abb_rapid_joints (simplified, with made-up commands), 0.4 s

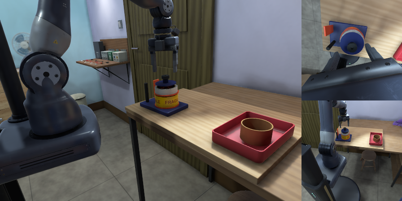R joints -8 26 91 0 63 149, 477 59 992, 0 0 -100, 63 -78 0, 78. Torso joints 500. Base. Camera 118 -603 1134, 37 86 -34, 90 -42 -8
MoveAbsJ [-7.8,26.2,90.9,0.3,62.8,148.6], v10, fine, tool0;
g_MoveTo 77.7;
Set_torso [500.0];
Set_base [0.0,0.0,0.0];

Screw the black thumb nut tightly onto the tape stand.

MoveAbsJ [-8.0,22.1,85.7,0.1,72.1,148.8], v150, fine, tool0;
g_MoveTo 110.0;
Set_base [0.0,0.1,0.0];
